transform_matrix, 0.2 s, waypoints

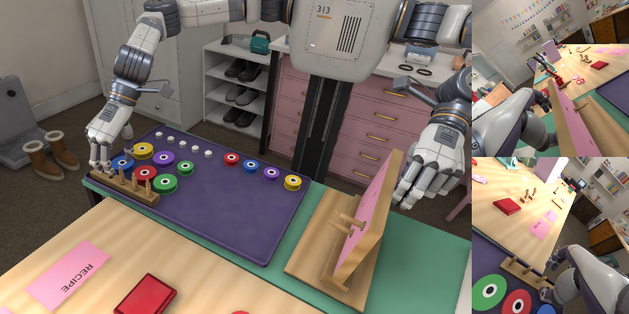R 691 -335 84, 0 0 -100, 100 -5 0, 41, tips 15 19 124, 24 75 126, 6 75 126, -10 40 66, -21 39 60. L 587 237 163, 28 -16 -95, -96 4 -29, 46, tips 15 -16 124, 24 -78 126, 7 -77 125, -10 -40 66, -21 -39 59. Base. Camera 1086 122 535, -73 -31 -60, -43 90 6
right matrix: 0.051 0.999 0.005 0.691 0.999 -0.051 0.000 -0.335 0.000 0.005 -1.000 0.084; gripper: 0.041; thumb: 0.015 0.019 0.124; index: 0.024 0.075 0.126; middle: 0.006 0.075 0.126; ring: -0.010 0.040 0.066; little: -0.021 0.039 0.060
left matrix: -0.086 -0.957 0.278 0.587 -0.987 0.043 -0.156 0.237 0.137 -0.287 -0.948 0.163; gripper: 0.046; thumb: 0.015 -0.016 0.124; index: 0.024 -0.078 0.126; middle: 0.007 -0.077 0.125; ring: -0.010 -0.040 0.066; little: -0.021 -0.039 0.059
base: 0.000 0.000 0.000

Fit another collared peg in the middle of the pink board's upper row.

right matrix: 0.051 0.999 -0.003 0.691 0.999 -0.051 -0.002 -0.335 -0.002 -0.002 -1.000 0.067; gripper: 0.033; thumb: 0.015 0.023 0.124; index: 0.024 0.070 0.125; middle: 0.006 0.069 0.126; ring: -0.010 0.040 0.065
left matrix: -0.086 -0.957 0.277 0.587 -0.987 0.044 -0.155 0.236 0.137 -0.287 -0.948 0.162; thumb: 0.015 -0.015 0.125
